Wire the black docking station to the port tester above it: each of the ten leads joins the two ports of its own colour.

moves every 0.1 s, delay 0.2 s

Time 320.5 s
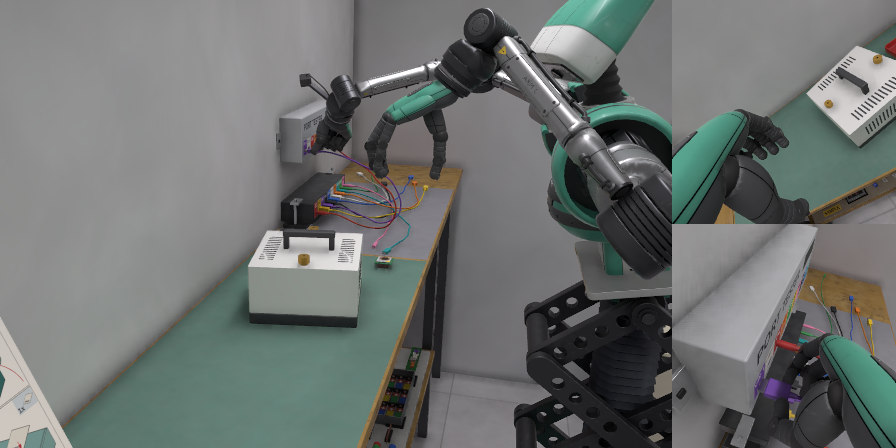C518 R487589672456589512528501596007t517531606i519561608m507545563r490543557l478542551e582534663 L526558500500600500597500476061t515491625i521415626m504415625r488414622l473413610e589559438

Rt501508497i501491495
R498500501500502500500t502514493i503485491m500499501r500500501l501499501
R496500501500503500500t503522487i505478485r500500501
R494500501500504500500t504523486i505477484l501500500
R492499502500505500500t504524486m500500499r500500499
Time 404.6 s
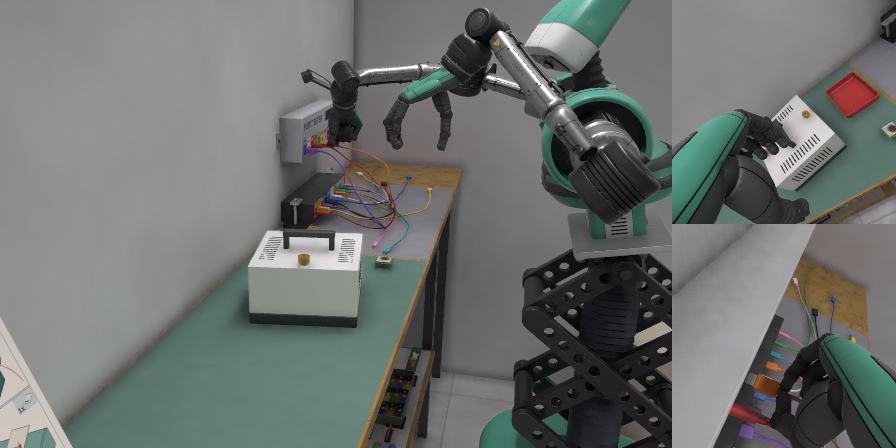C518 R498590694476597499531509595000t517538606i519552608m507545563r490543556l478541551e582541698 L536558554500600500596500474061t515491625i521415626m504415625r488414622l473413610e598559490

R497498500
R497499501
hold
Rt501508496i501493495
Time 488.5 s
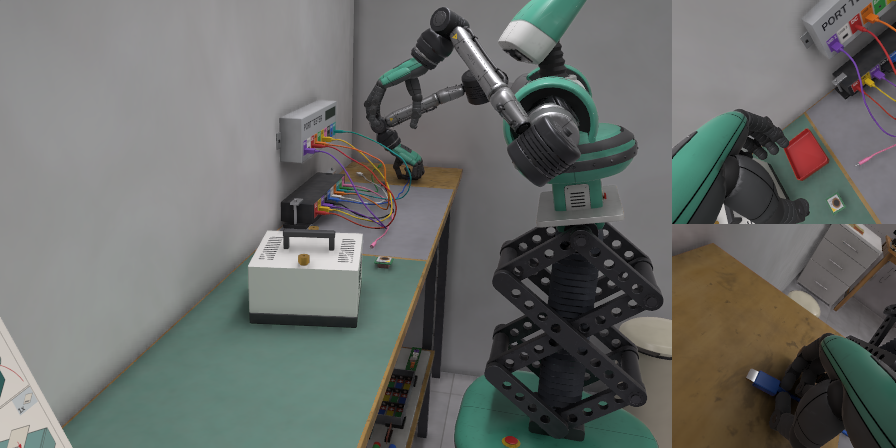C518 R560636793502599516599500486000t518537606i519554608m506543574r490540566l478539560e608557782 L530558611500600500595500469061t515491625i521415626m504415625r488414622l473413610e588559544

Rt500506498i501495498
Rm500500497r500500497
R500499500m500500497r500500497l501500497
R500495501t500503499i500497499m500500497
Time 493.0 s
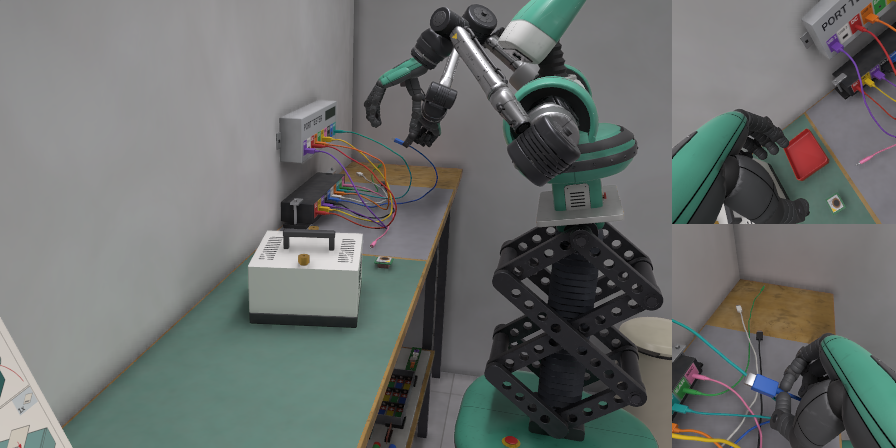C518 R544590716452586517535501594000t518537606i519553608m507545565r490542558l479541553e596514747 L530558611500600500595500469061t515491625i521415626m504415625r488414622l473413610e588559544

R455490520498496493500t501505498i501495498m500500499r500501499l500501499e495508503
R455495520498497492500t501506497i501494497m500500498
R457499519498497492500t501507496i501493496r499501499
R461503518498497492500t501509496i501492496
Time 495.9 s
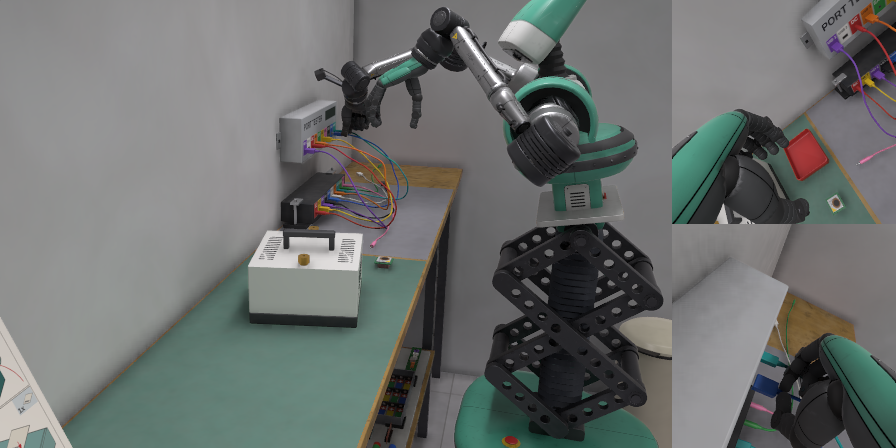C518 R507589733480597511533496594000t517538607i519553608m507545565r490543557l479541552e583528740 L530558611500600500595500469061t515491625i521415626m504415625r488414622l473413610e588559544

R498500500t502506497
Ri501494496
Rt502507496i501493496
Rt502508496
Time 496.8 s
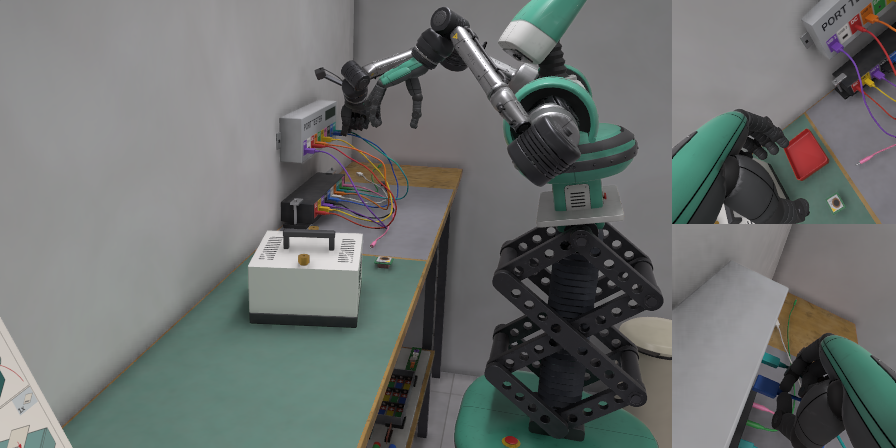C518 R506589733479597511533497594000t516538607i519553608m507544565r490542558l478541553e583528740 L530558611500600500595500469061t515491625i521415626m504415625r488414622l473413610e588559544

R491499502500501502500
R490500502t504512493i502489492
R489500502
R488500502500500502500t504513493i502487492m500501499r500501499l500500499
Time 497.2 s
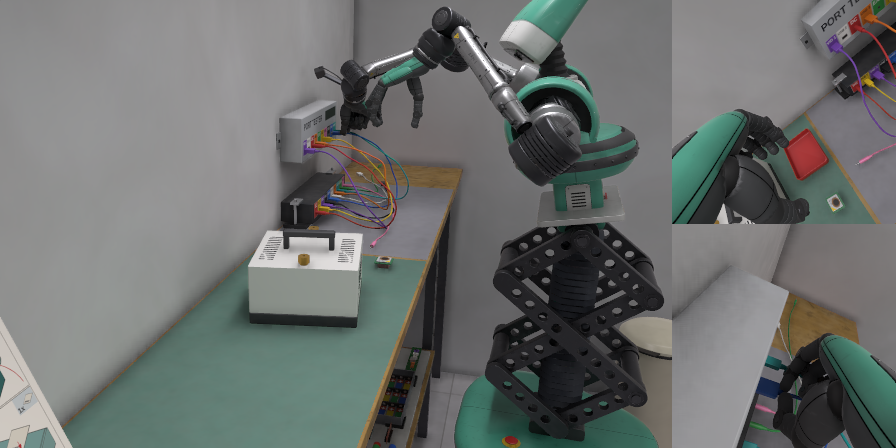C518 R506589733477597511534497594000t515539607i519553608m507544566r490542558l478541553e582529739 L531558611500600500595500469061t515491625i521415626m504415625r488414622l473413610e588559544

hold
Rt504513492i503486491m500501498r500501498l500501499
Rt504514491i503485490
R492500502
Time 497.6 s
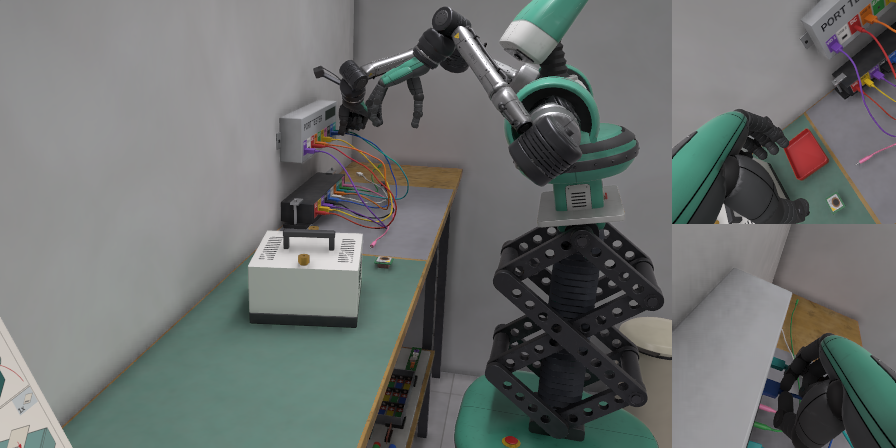C518 R504589733476596511535498594000t515539607i519554609m507545564r490543557l478541552e582529739 L531558611500600500595500469061t515491625i521415626m504415625r488414622l473413610e588559544

Rl500500499
R496500501t504509494i502490493m500500502r500499501l501499501
R500500501t503500498i500500497m500499506r500498505l501497503
R500500501t503494501i499507499m500498508r500499506l501498507
R499499500t502493501i498508500m499499508r500499505
R501495500t501493501i498508501r500500502l500500504
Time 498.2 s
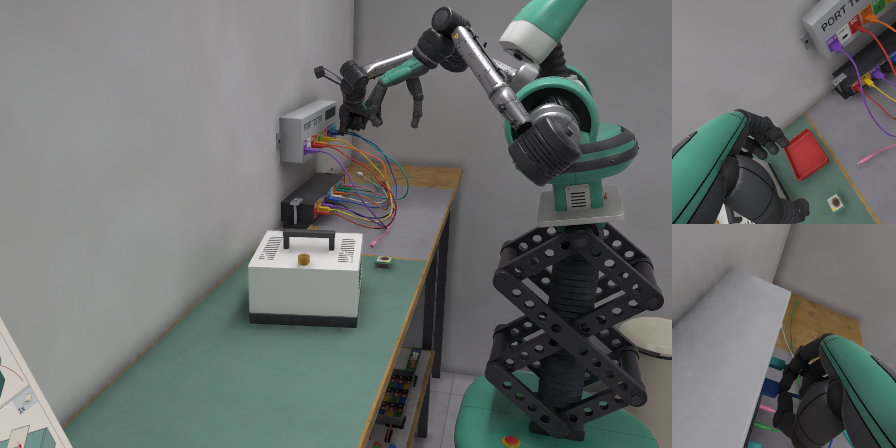C518 R505589733475596511534498594000t516538606i520554607m507544567r490541559l479540553e582529740 L530558611500600500595500469061t515491625i521415626m504415625r488414622l473413610e588559544

R502491500500500501500t502494500i499507501r500500502
R505488499501500504500t501498500i499503501m500500501r500500502l500500502
R509486498501500508500t500501500i500499500m500500501
R509488499501500509500r500500502
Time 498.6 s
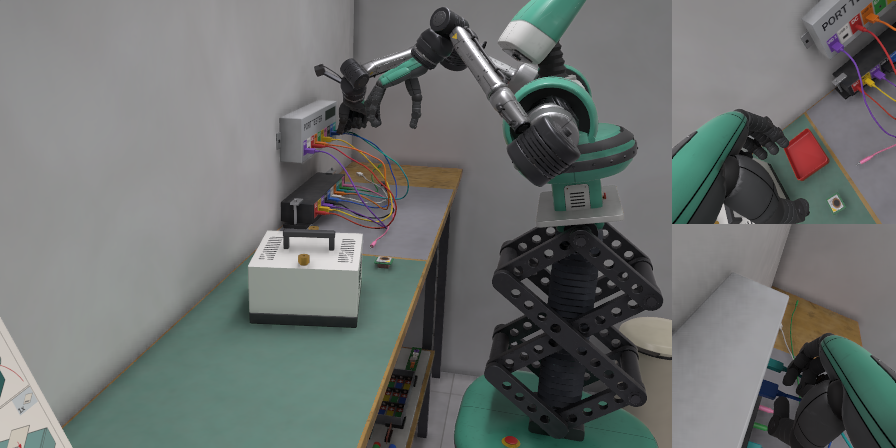C518 R505587733474596512535498594007t518531607i518563608m506544573r490541563l478539558e584527741 L530558611500600500595500469061t515491625i521415626m504415625r488414622l473413610e588559544

R507492499501500507500r500499501
R504496499r500499501
R501498500500500501500
R500500500
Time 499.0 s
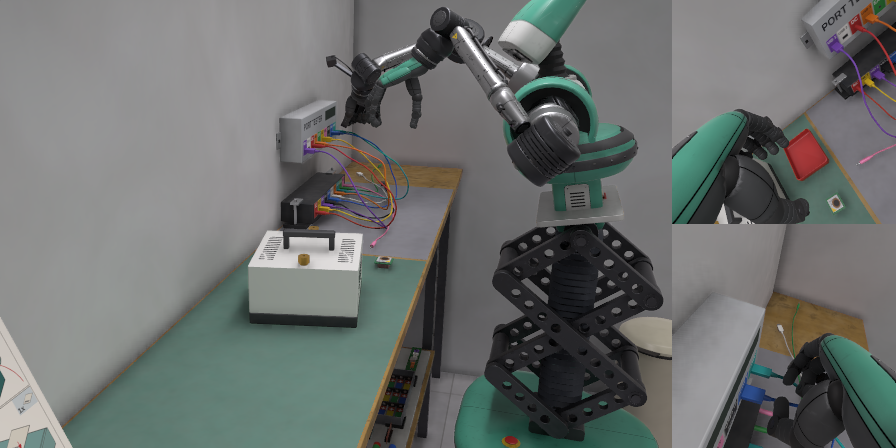C518 R508582733464592513534500594005t518532607i518562608m506543574r490541565l478539560e588522744 L530558611500600500595500469061t515491625i521415626m504415625r488414622l473413610e588559544

hold
R502500500
R506498503500501500500
R512497508500503500500
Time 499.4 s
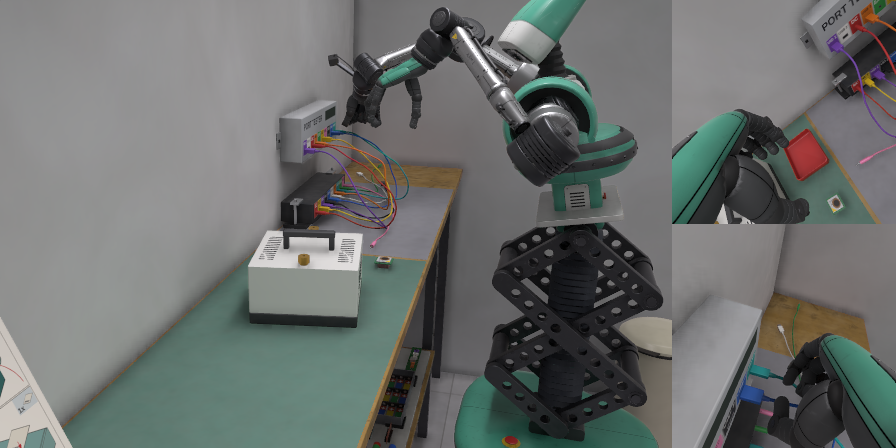C518 R508582733464592513535500594005t518533607i518562608m506543574r490540566l478539560e588522745 L530558611500600500595500469061t515491625i521415626m504415625r488414622l473413610e588559544

R524495515499505499500
R535494521499507498500
R541496526498511498500
R542501530497515497500
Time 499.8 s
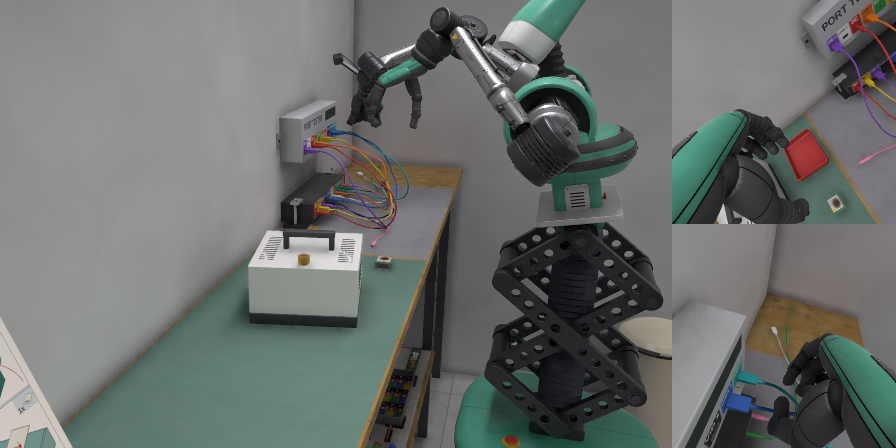C518 R515581737465592514539501592005t518533607i518562608m506543574r490540566l478539560e593520751 L530558611500600500595500469061t515491625i521415626m504415625r488414622l473413610e588559544

R536507529497518497500
R529511527496519497500
R522515525496519498500
R518518523495519498500
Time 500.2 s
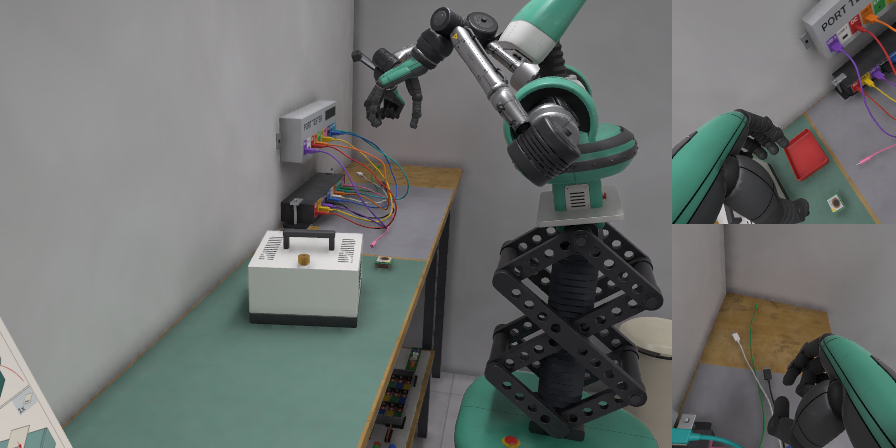C518 R531582749471594518558503582005t518533607i518562608m506543574r490540566l478539560e601520762 L530558611500600500595500469061t515491625i521415626m504415625r488414622l473413610e588559544

R515520521495519499500
R512521520495519499500
R509522519495519500500
R507524519495519500500
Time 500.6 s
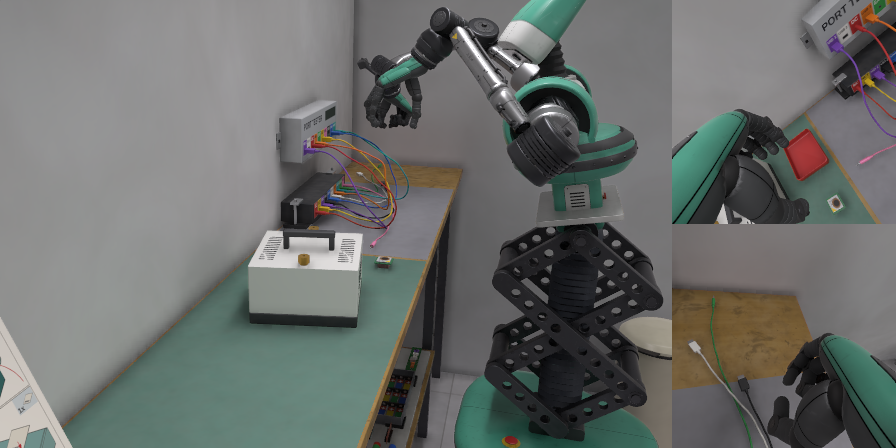C518 R539590758477596518578507563005t518533607i518562608m506543574r490540566l478539560e603525768 L530558611500600500595500469061t515491625i521415626m504415625r488414622l473413610e588559544

R505526518496519500500
R503529517496519500500
R500533515496519501500e494517504
R497536513496518501500e491518501
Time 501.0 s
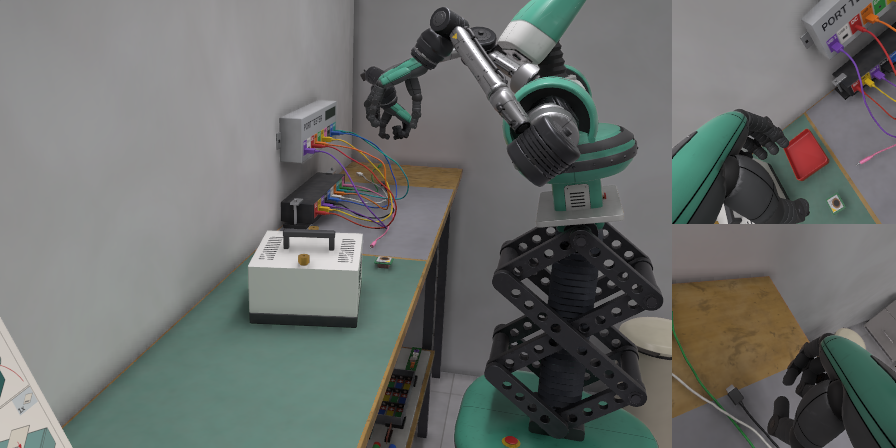C518 R542600766482597518592510538005t518533607i518562608m506543574r490540566l478539560e602532771 L530558611500600500595500469061t515491625i521415626m504415625r488414622l473413610e588559544

R493537510497516501500
R490539508497514501500
R487536506497512501500
R487534505498511501500
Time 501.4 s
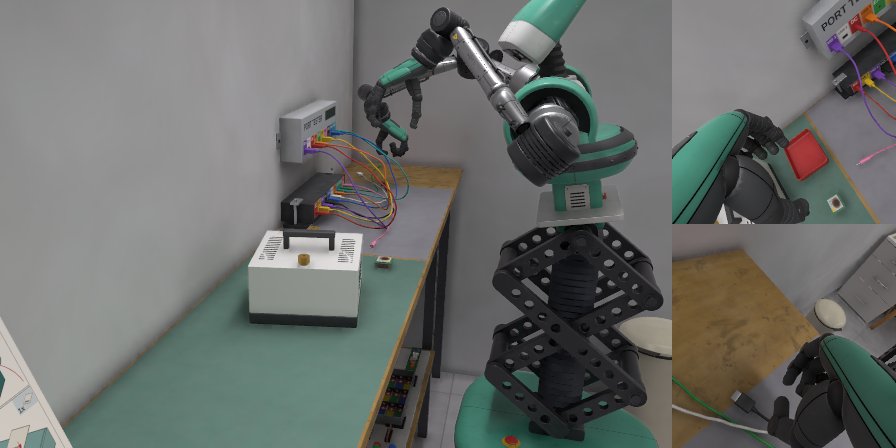C518 R540616771486598517598512513005t518533607i518562608m506543574r490540566l478539560e597541771 L530558611500600500595500469061t515491625i521415626m504415625r488414622l473413610e588559544

R490526503499508501500
R494517502499505501500
R497508501
R499502500500501501500
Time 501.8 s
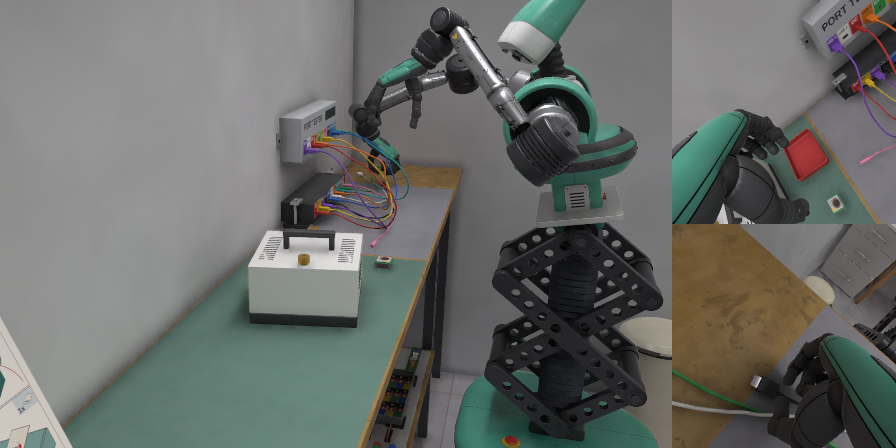C518 R536629772488598516599513499005t518533607i518562608m506543574r490540566l478539560e592549768 L530558611500600500595500469061t515491625i521415626m504415625r488414622l473413610e588559544

hold
hold
R504502497t500501500i500498500
R507506493500500501500t500502499i500497499l501500499
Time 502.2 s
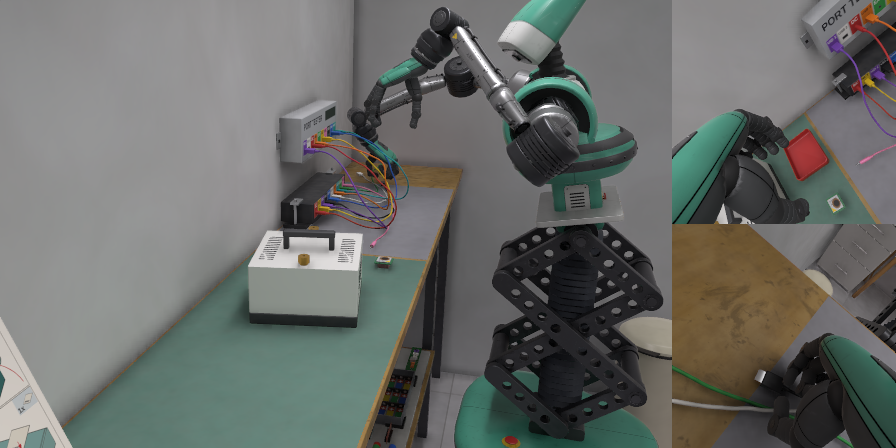C518 R535630773487598516599514497005t518533607i518562608m506543574r490540566l478539560e592549768 L530558611500600500595500469061t515491625i521415626m504415625r488414622l473413610e588559544

R508510492t500501500i500499500l501500500
R507511494500501501500t500502499i500497499l500500499
R504511496t500499500i500500501l500499500e502508503
R501509499i500500501e500510502
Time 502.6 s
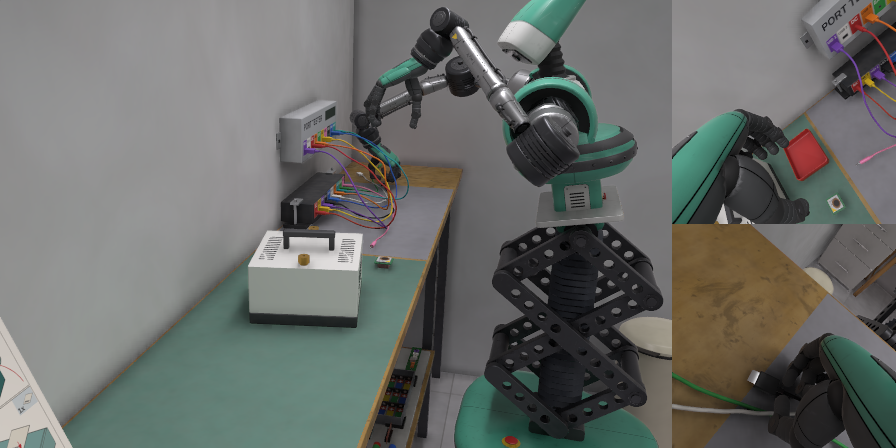C518 R537633770486598516599515497003t518534606i518560608m506543574r490540566l479539560e593550769 L530558611500600500595500469061t515491625i521415626m504415625r488414622l473413610e588559544

R500505500t500499500i500501500
hold
Rl500501500
R500502501
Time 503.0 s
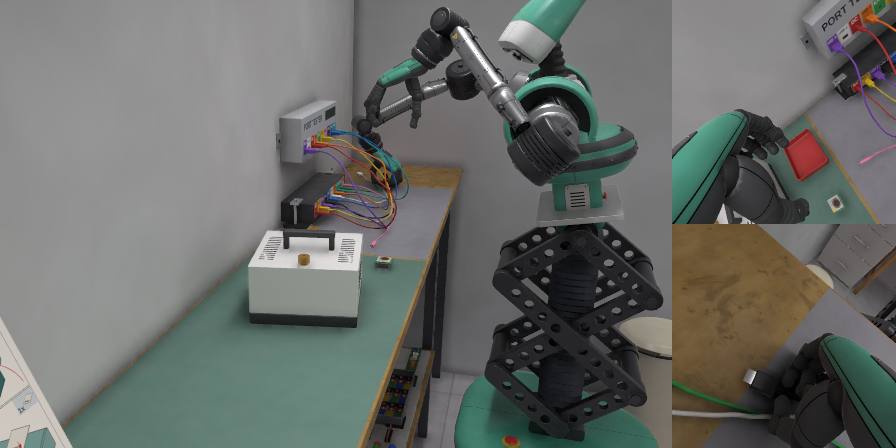C518 R538636769486598516599515496003t518534606i518559607m506543574r490540566l479538560e594552770 L530558611500600500595500469061t515491625i521415626m504415625r488414622l473413610e588559544

Rt500502500i500498501
R501502502t500505500i500496501
R501501503
Ri500495500
Ri501495500
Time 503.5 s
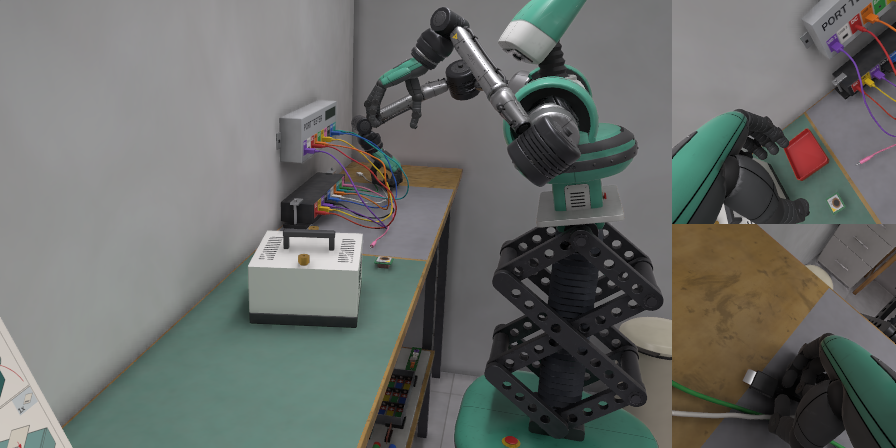C518 R538635769486598516599514496000t518536606i518558608m506543574r490540566l478539559e594552770 L530558611500600500595500469061t515491625i521415626m504415625r488414622l473413610e588559544

Rt500501500i501495500
Rt500498500i500498499
Rt501503498i501496497m500500498r500500498l500500498
Ri501495497m500500497r500500497
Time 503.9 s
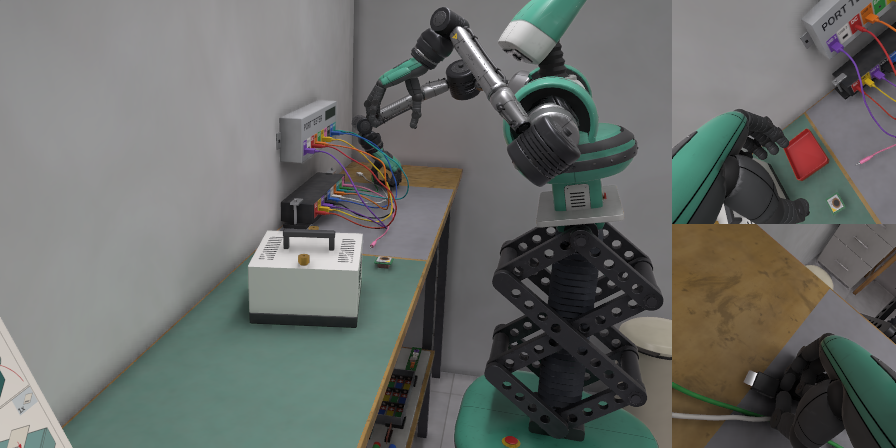C518 R538635770486598516599515496000t517538606i519554609m506543574r490540566l478539559e594552770 L530558611500600500595500469061t515491625i521415626m504415625r488414622l473413610e588559544

Rm500500497l501500497
Rt500505498m500500497r500500497
R500498501i500495498m500500497r500500497l501501498
R500495501t500506497m500500497l501501498
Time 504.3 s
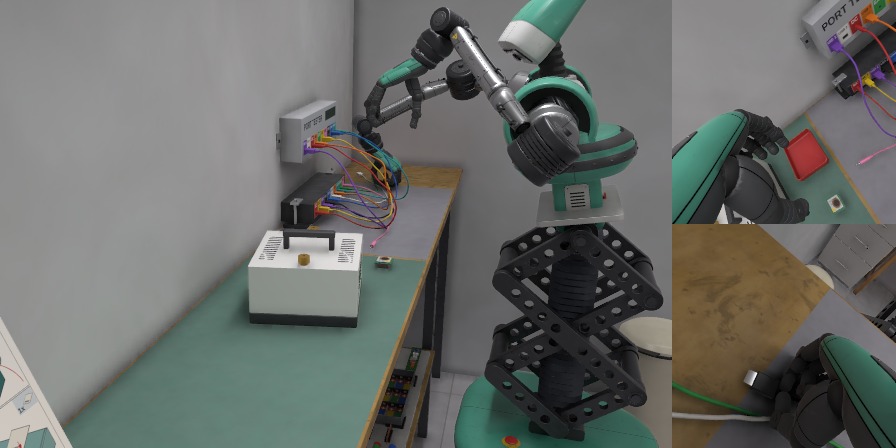C518 R538636770486598516599515496000t518537606i520553608m506543571r490540563l479539557e594552770 L530558611500600500595500469061t515491625i521415626m504415625r488414622l473413610e588559544

R500491501t501505498m500500497r500500497l500500498
R500489500t501503498i501497498m500500497l500500498
R500489499t500503499r500501498
R500491499
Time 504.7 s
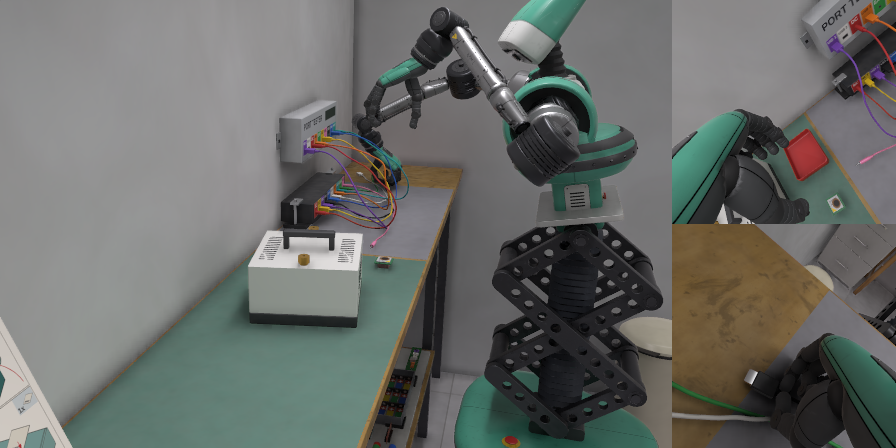C518 R538633770486598516599515496000t518538606i519553608m506544568r490540560l479540554e595551771 L530558611500600500595500469061t515491625i521415626m504415625r488414622l473413610e588559544

R500495500m500500501r499501500
Rr499501501l500500501
hold
hold
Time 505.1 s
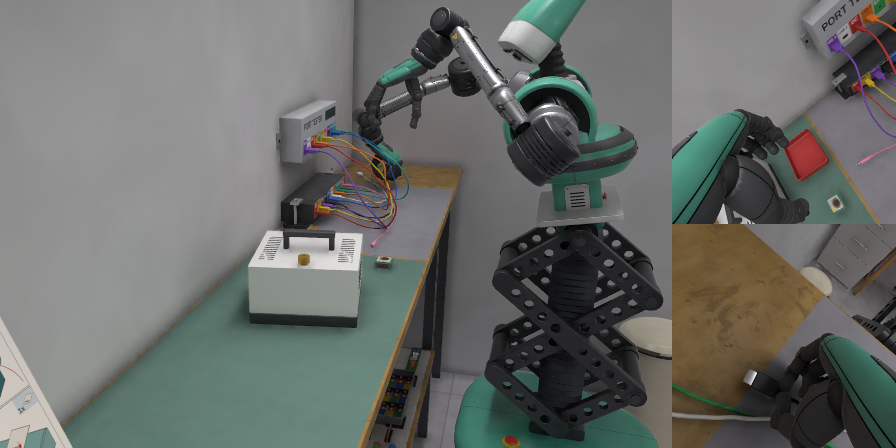C518 R538630770486598516599515496000t518538607i519553608m506544567r490541559l479540554e595549771 L530558611500600500595500469061t515491625i521415626m504415625r488414622l473413610e588559544

R505500499500501499500
R511501498500502497500
R519503496500503494500
R524505495499504492500
R524508495499505491500
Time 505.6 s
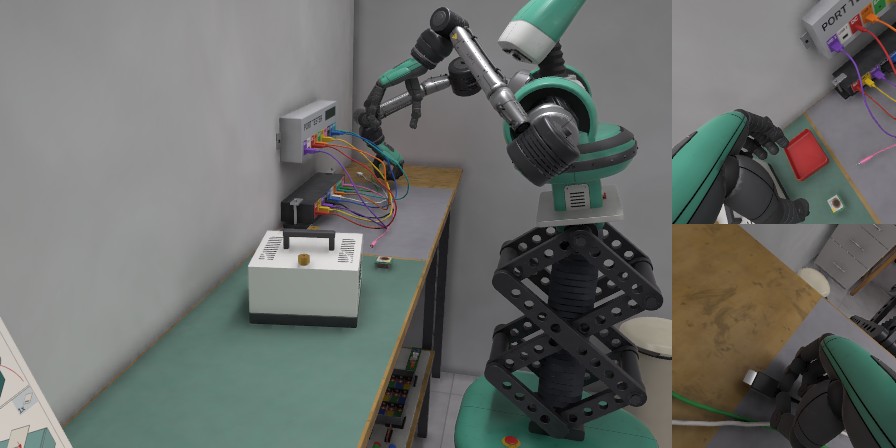C518 R541631770489598516599512494000t518538607i519553608m506544567r490541560l478540554e596550772 L530558611500600500595500469061t515491625i521415626m504415625r488414622l473413610e588559544

R521511496499504492500
R513511497500503495500
R506509499
R501505500
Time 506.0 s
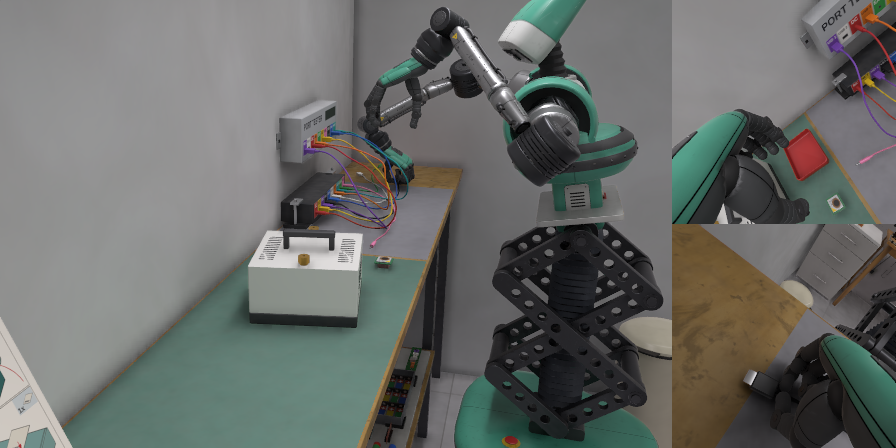C518 R551635767501599515599501489000t518538607i519553608m506544567r490541560l478540554e597552773 L530558611500600500595500469061t515491625i521415626m504415625r488414622l473413610e588559544

hold
hold
Rt500504498i500496498l500500499
Rt501502499i500499499m500500501r500500501l501500501
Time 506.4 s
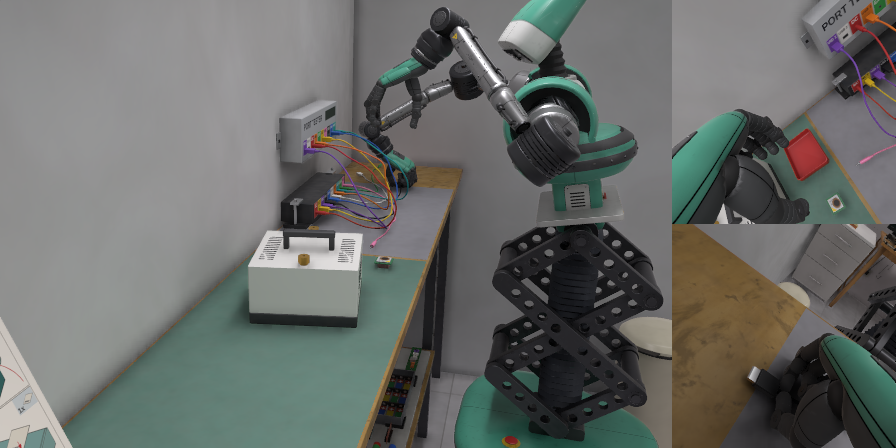C518 R551636767502599516599500488000t517538606i519553608m506544567r490541560l478540554e597552773 L530558611500600500595500469061t515491625i521415626m504415625r488414622l473413610e588559544

Rt500499500i499504500m500500502r500499503l501499503
Rt500496500i499507500r501498504l501499504
Ri499508501m500498504r500498504l500499504
Rt500495501i499507501m500499504r500499503l500500502
